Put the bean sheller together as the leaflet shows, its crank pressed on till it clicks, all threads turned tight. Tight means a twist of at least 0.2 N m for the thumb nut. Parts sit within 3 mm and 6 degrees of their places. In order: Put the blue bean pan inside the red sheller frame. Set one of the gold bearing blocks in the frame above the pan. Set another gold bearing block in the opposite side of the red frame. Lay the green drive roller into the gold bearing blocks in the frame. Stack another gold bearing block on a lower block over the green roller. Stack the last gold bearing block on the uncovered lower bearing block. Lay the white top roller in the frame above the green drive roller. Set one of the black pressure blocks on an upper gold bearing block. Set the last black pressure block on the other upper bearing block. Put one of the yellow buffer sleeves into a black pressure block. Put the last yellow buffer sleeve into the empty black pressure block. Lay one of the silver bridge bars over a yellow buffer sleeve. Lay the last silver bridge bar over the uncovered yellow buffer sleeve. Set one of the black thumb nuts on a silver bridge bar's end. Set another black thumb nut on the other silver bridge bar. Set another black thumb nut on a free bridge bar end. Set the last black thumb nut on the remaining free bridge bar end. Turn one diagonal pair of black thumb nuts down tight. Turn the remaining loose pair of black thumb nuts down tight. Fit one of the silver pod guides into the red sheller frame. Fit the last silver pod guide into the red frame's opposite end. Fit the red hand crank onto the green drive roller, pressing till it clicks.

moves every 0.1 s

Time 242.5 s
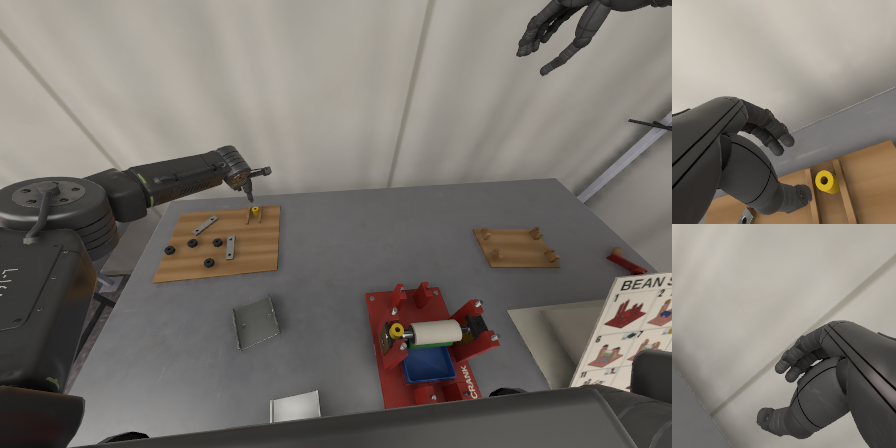C550 R582527357488596527460471587035t512515604i518563605m503563605r489564602l477565592e622539273 L435626386500600500542500409037t513486605i520436605m505436605r492466556l482467550e414557299

L501543499
L501543499
L500534498
L500525498
L499514498
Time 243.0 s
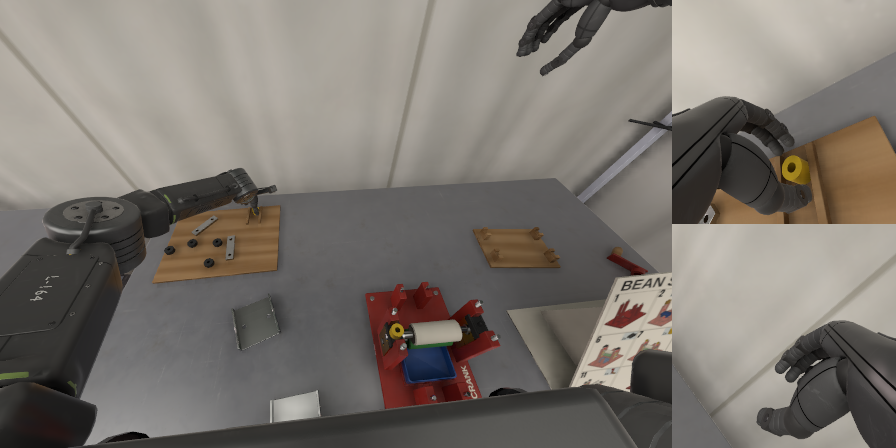C550 R582527357488596527460471587035t512515604i518563605m503563605r489564602l477565592e622538273 L435640386500600500542500409037t513486605i520436605m505436605r492466556l482467550e418566299

hold
hold
Lt500497500i500502500m500503500
Lt500495500i500504500m500505500
Lt500495500
Lt500495500i500504500m500505500
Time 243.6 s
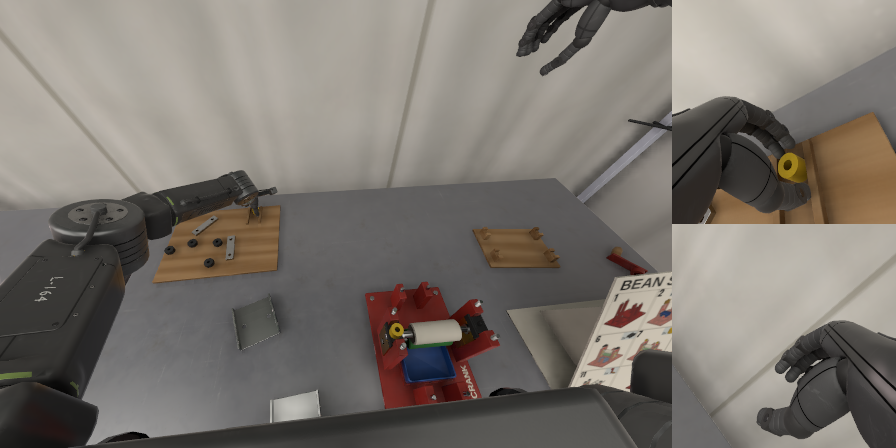C550 R582527357488596527460471587035t512515604i518563605m503563605r489564602l477565592e622539273 L435642386500600500542500409031t512483605i520439605m505440605r492466556l482467550e419567300

Lt500495500i500504500m500505500
Lt500495500m500505500
Lt500495500i500504501m500505500
Lt500494499i500504500m500505500
Lt500494499i500504500m500505500
